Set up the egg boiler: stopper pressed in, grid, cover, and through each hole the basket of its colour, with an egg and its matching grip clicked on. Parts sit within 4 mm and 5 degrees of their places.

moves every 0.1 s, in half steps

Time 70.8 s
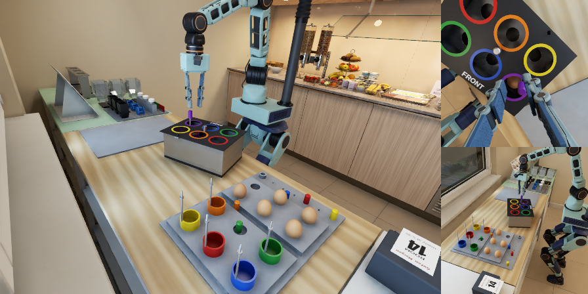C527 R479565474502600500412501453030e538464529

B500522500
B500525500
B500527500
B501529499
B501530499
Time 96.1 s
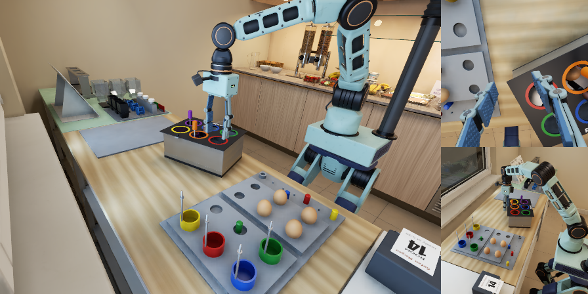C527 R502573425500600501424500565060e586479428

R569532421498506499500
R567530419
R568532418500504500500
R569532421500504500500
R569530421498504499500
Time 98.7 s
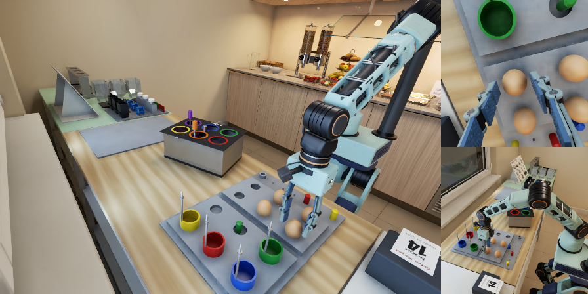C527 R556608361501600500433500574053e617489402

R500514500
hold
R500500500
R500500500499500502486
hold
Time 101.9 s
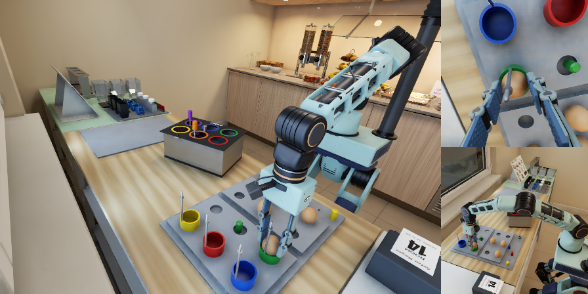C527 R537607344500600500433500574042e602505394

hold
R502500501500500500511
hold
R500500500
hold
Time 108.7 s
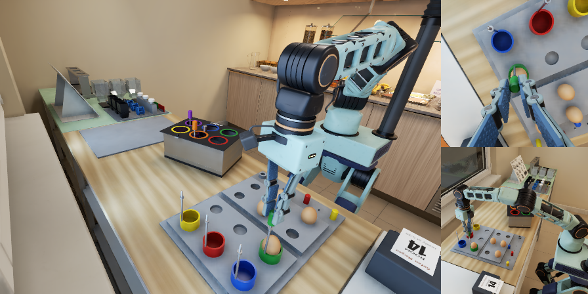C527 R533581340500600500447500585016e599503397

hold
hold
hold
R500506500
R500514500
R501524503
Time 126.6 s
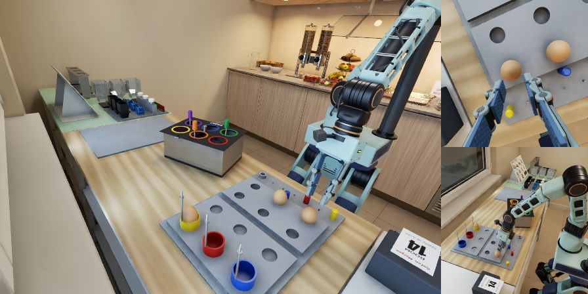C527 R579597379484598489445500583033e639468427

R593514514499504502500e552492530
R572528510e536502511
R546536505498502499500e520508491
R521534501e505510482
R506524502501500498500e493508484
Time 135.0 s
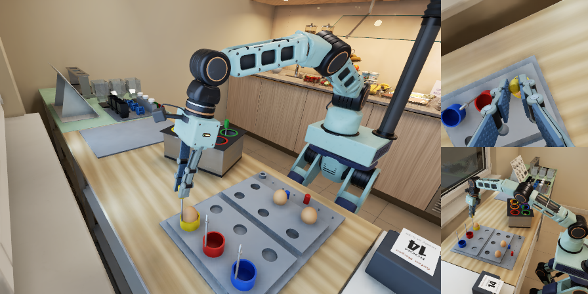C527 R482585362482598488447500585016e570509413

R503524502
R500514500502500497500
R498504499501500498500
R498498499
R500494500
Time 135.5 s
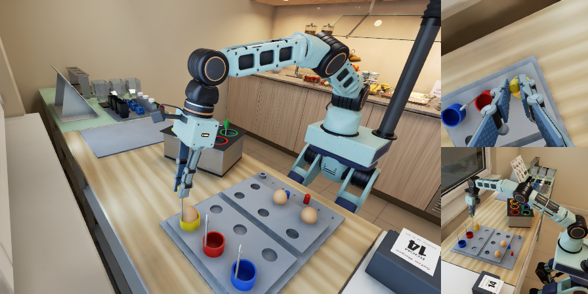C527 R482585361483598489447500585016e570510413

R500486500
R500478500
R500476500
R499478502
R499484502
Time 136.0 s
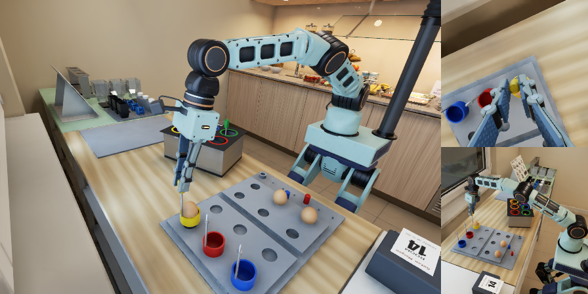C527 R482580361483598489447500585016e570509414

hold
hold
hold
R501498506
R499494513500498500500
R495484527e508480505
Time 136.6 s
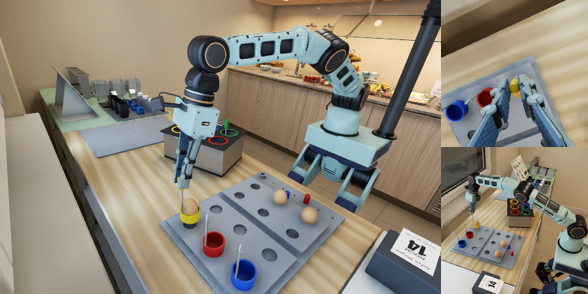C527 R482579362483598489447500585016e570507415

R492478540500496500500e510474511
R490470553500494500500
R486466567502494501500
R484458578500492500500
R485456583500492500500
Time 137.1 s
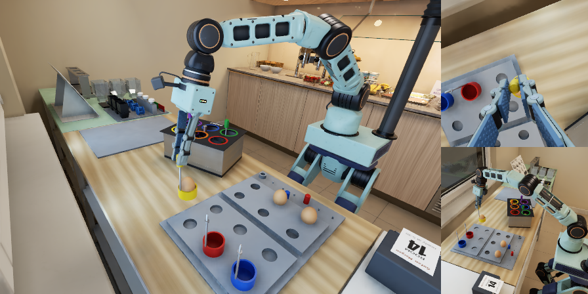C527 R479571378483598487442500581016e571497421

R482454588501492498500
R483454586503492499500
R482456588502492501500
R485454587500492500500
R483454586500492500500
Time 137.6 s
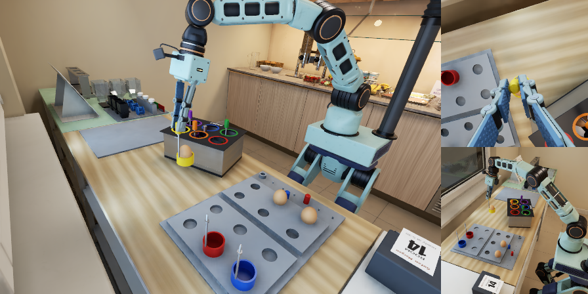C527 R474558402484598486436500576016e570488433

R482456585500490500500
R484456585501490498500
R483456586501492498500
R482456588500492500500
R483456586500492500500
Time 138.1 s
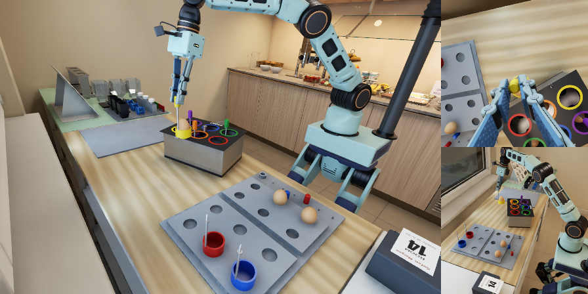C527 R469546426486598484429501571016e566486446

R485454587500492500500
R483458586502492501500
R483468586502492501500
R485480580500492500500
R486500571500492500500
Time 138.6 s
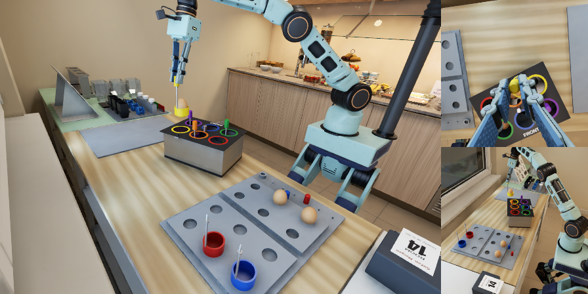C527 R465536449486598483424500565016e559491460

R489522559500494500500
R492544542500496500500
R494556529
R497556517e504496490
R497548508e503498488
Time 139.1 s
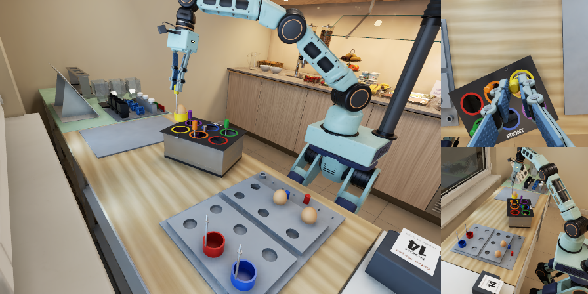C527 R463547460487598482422501562016e558492463

R498532503502498501500e503498492
R501518503
R502508501
hold
hold
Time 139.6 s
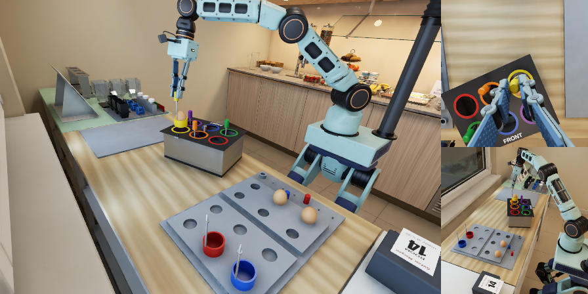C527 R462553461487598483421500561016e559491462

R498510496498502499500
R495524492
R496544495
R499560497
R500568500
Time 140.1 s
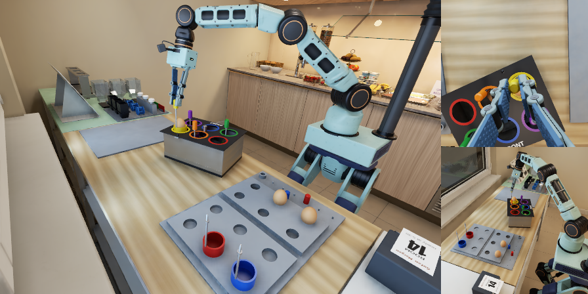C527 R462562460487598482421501562016e558492461

R500564500
R500552500
R500538500
R500526500
R502520501
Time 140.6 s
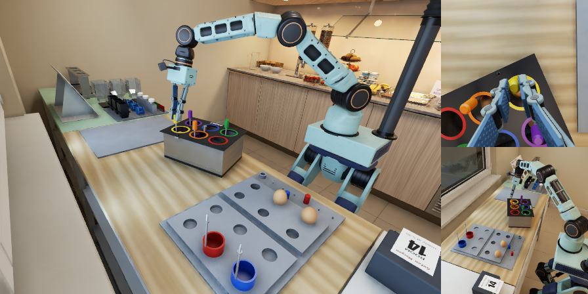C527 R462575460487598482421501562016e557494460

R500512500
hold
hold
R500504500498500499513
hold
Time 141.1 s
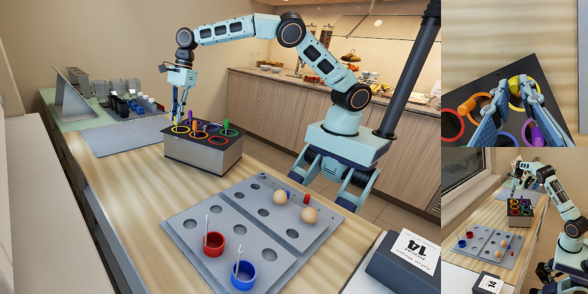C527 R462577460488598482421502562022e556494460

R500502500500500500500
hold
R500492500
R500484500
R503462499
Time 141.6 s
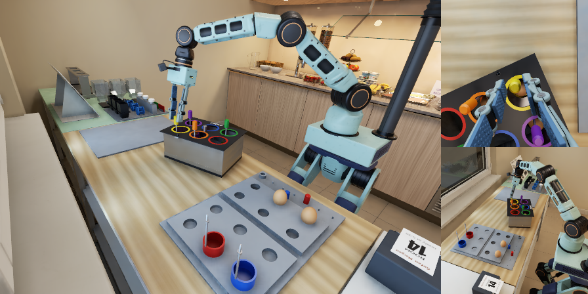C527 R462574460487598482421501562030e557494460

R504436498
R515424491
R531426477501502498500
R551448461502504497530e548452469
R567480450e562442458
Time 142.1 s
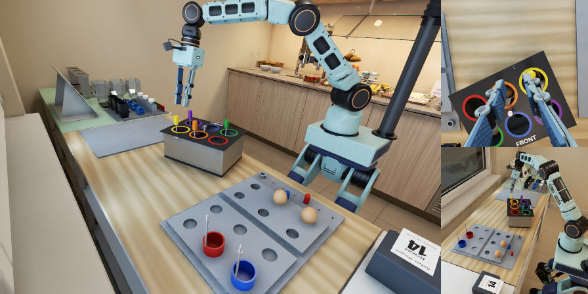C527 R470558454488598483423501563033e564485457

R577510445502504497500e569444461
R581528442504504498500
R580538441504504498500
R577540442503504495500
R576540444503504495500
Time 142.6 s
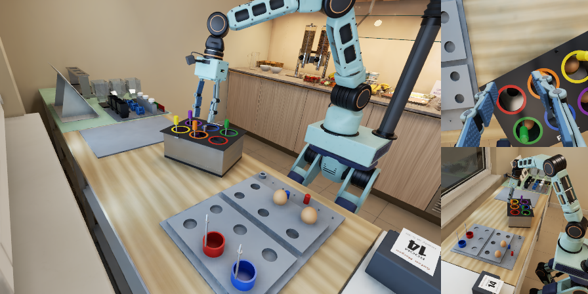C527 R492566438489599487425501566060e582472449

R578540443502504497500
R580538441502504497500
R580540441502504497500
R577540442502504497500
R578540443502504497500
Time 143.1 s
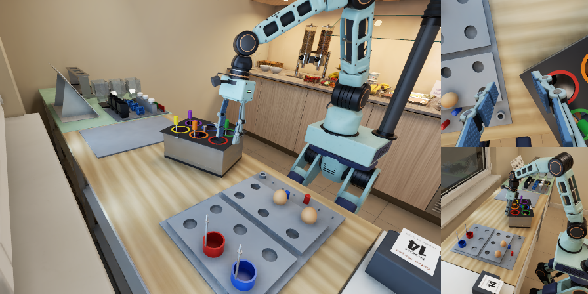C527 R514577422491599489428501569060e595467445

R578540443503504495500
R576538444503504495500
R577538442502504497500
R580540441504504498500
R580540441e528502470
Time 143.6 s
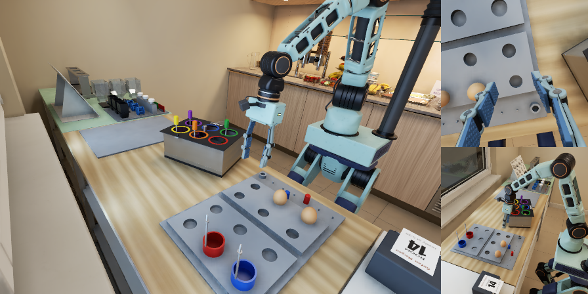C527 R533587408493599493430500572060e603465440

R578540443502504497500
R575538445502504497500
R568534448502504497500
R553526460
R537518476
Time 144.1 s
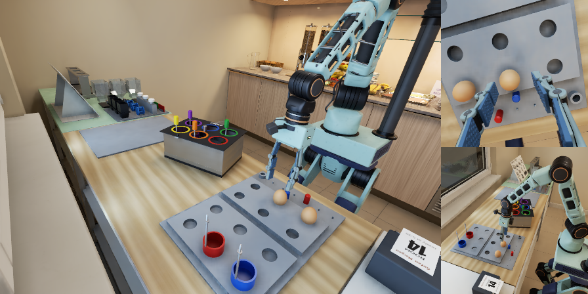C527 R553597394494600496433499574060e610467432

R519510488
hold
R501500498
hold
hold
R500512500
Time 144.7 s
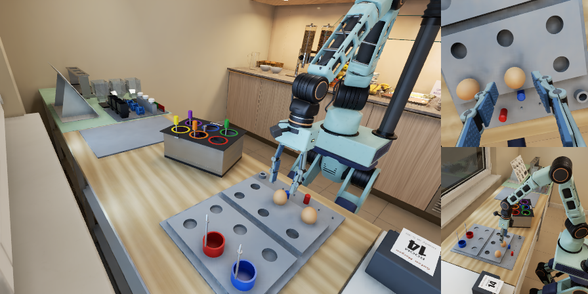C527 R555598393495600495433500574060e610467432

R498526499500502500493
R498536499
R501540498
R501536498
R500526500
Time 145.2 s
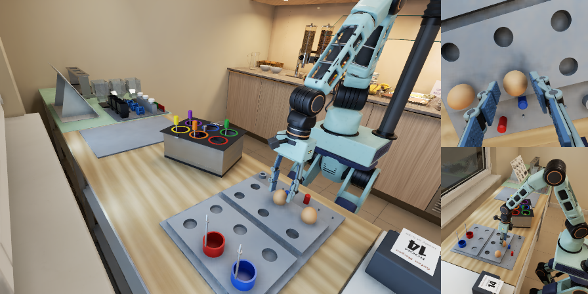C527 R555607392495600495433500575053e606470427

R499514502
R500504500
hold
R500498500500500500487
R500500500
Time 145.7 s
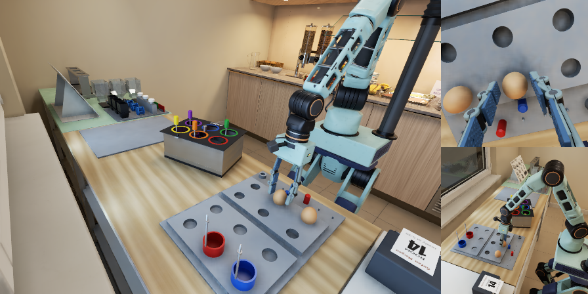C527 R555609392495600495433500575050e605471426

hold
hold
hold
hold
R500488500500500500497
R498474499
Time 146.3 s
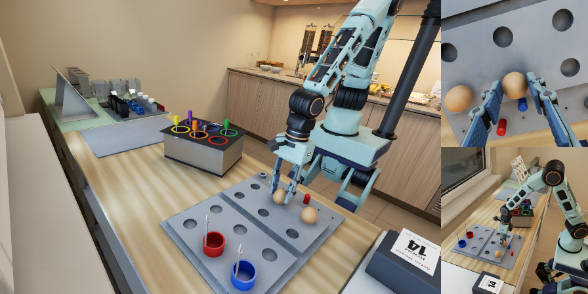C527 R555607392495600495433500575042e606471426

R493454493
R484440485
R464446470
R444464453
R431488440
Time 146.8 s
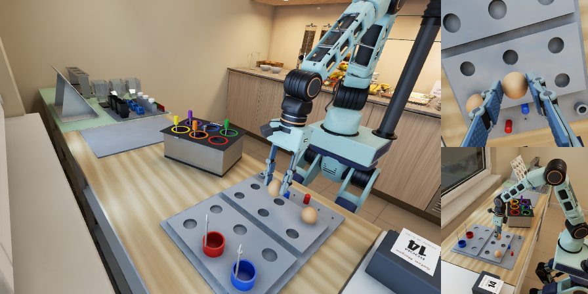C527 R545595384495600495433500575042e607470428

R426500434e460548447
R424506433e457554444
R422506432e453558451
R424506433e450562456
R424506433
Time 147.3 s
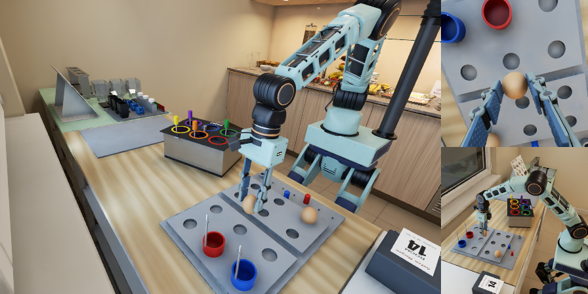C527 R524596366495600496433500575042e594485413

R422506432
R423506435
R428504438
R440502445
R456500461
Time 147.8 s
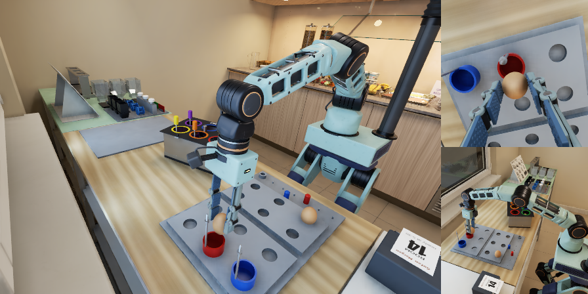C527 R507598351495600496434500575042e578509406

R474500477
R487498487
hold
hold
hold
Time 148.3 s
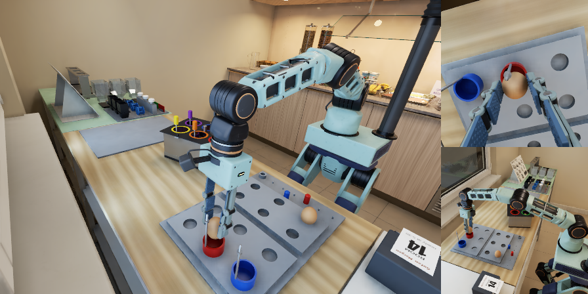C527 R503598347495600495434500575042e575515405

hold
R501510498500498500500
R499522497
R498532496
R498534496
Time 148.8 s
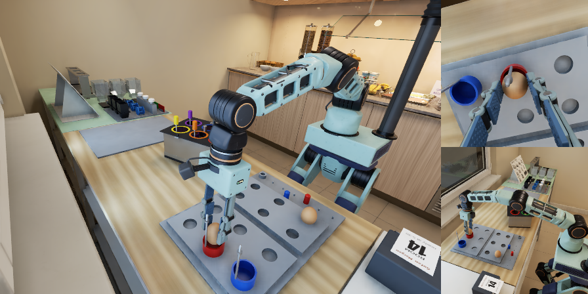C527 R503603347495600496433500574042e574517405

R498530499
R498520499
hold
hold
R500502500500500500511
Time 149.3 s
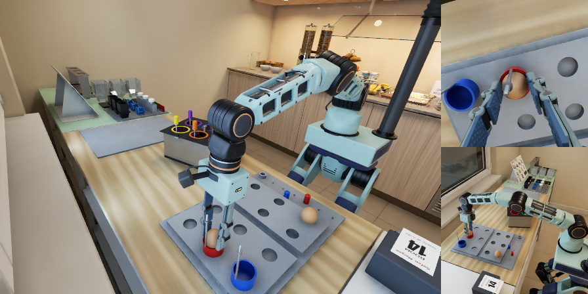C527 R503606347495600495433500574042e573520404

hold
hold
hold
R500498500
R500486500
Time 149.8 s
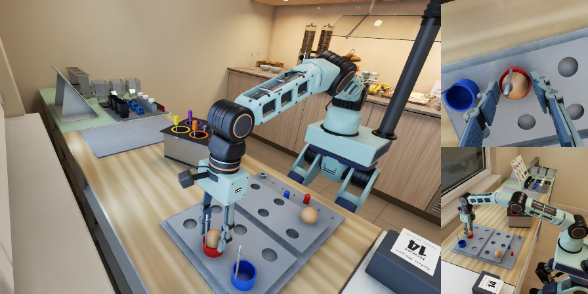C527 R503606347495600495433500574053e573520404

R500474500
R505456503
R514448509500502500500
R534460521499504502500
R553484536499504502480
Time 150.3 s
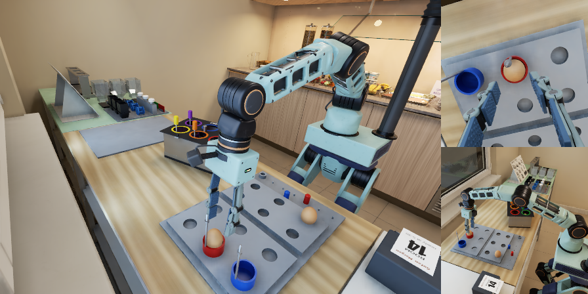C527 R507597349494600495434500575053e578509406

R572500548498504503500e571404514
R582508557498506503500e577406520
R589512561498506503500e570416528
R588514563499506502500e563430531
R589514561499506502500
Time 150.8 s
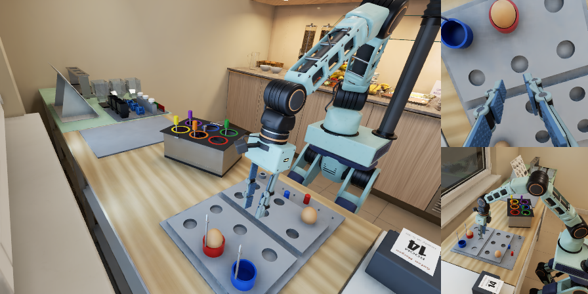C527 R531599365490599492438500579033e597484413

R590514559499506502500
R588514560499506502500
R588514560502506501500
R588512560501506503500
R590512559499506502500
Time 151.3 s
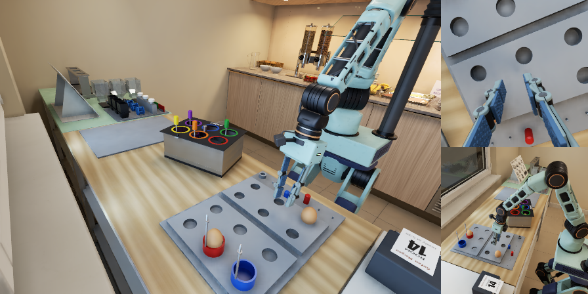C527 R556602382485598490443500582033e612470424

R589512558499506502500
R585512556499506502500
R582512554499504502500
R569510548499504502500
R550508534500504500500
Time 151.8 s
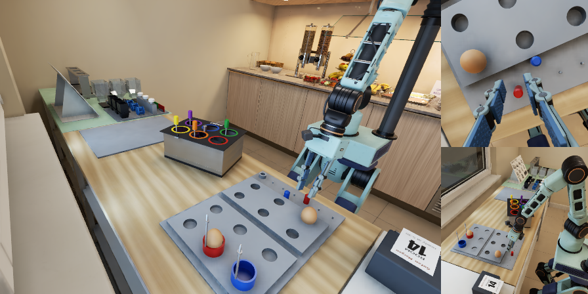C527 R575605395482598489446500584033e623463436

R530504519
R514502509
hold
hold
R500500500500500500500
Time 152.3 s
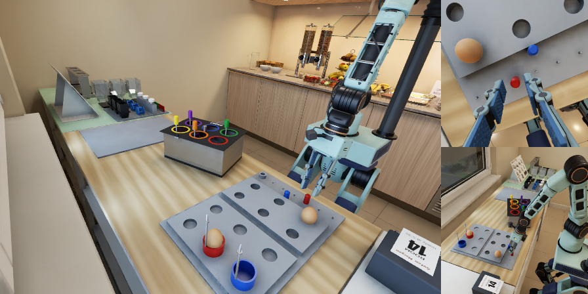C527 R580605398483598489447500585033e625462438

hold
R500502500
R498510499
R498520499500500500496
R498530499
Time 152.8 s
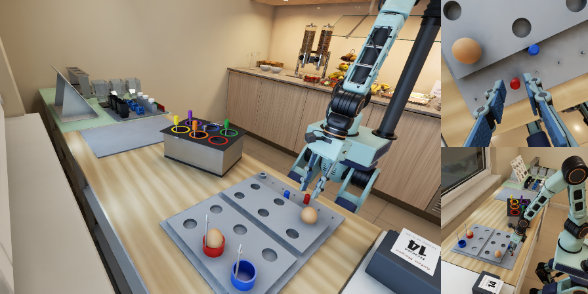C527 R579608398482598489447500585029e624463435

R500536500
R500532500
R500522500
R500510500
hold
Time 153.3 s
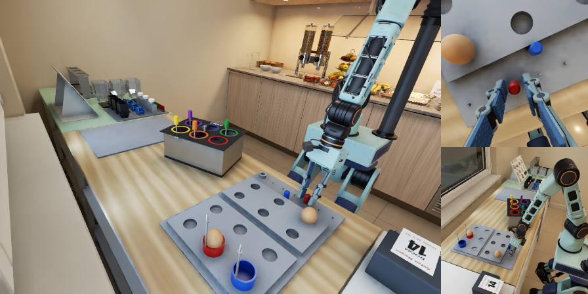C527 R579614398482598489447500585029e619466429

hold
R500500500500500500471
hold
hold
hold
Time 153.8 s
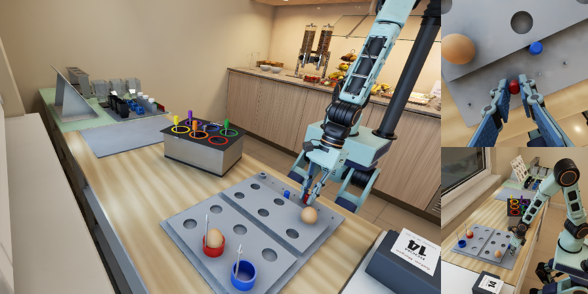C527 R579614398483598489447500585017e619466429

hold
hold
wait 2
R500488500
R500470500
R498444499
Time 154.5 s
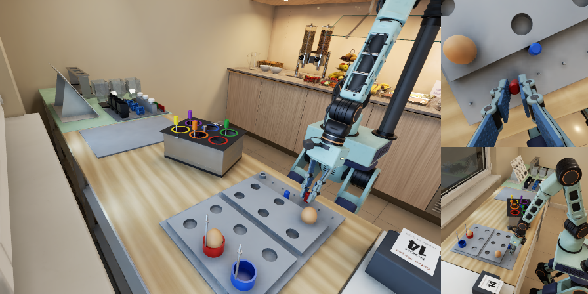C527 R579611398483598489447500585016e621465432

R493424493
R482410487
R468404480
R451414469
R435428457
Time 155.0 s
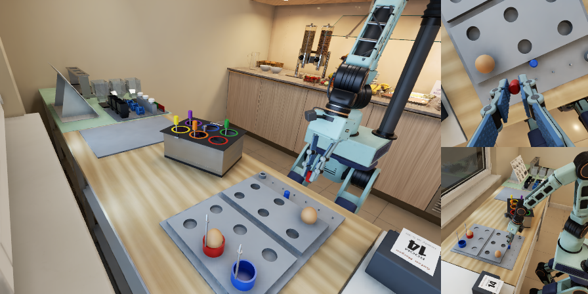C527 R574590394483598489447501585018e627459448

R423448449e493512458
R415464444
R412480440
R412490440
R412496440
